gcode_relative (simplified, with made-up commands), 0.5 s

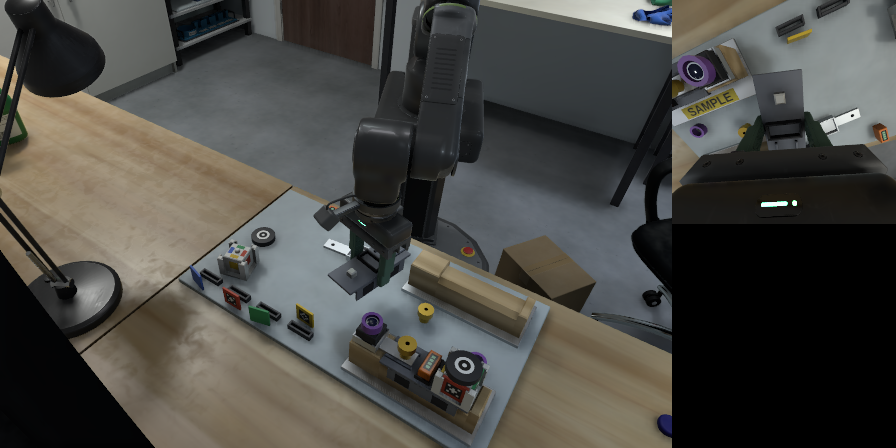R 638 -56 851, 0 -1 -100, -62 -79 0, 54. Base. Camera 1187 1 1425, -74 -15 -66, -22 98 2

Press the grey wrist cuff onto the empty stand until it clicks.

G91 G1 X-14.7 Y95.0 Z8.1 A0.3 B0.0 C54.4 S43.6
